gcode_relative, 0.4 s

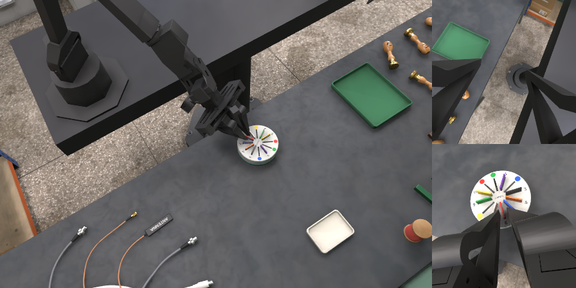R 411 -210 841, 60 26 -76, 45 -89 5, 11. L 308 181 974, 19 -58 -79, -97 -22 -7, 66. Camera 729 -428 1538, -42 19 -89, 53 85 -7

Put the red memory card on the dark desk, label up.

T1 G91 G1 X0.0 Y0.0 Z-0.4 A-0.5 B-0.2 C0.5 S0.0
